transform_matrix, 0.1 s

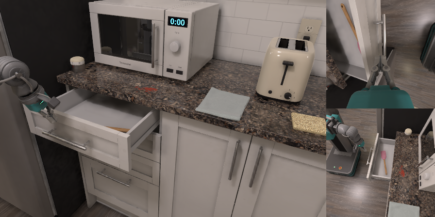R 194 562 905, 11 37 -92, 1 -93 -37, 0. Camera 785 131 1318, -37 79 -49, 89 45 3
matrix: 0.994 0.007 0.108 0.194 -0.034 -0.929 0.369 0.562 0.103 -0.371 -0.923 0.905; gripper: 0.000

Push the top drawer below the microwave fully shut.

matrix: 0.995 -0.003 0.098 0.194 -0.040 -0.925 0.379 0.556 0.089 -0.381 -0.920 0.905
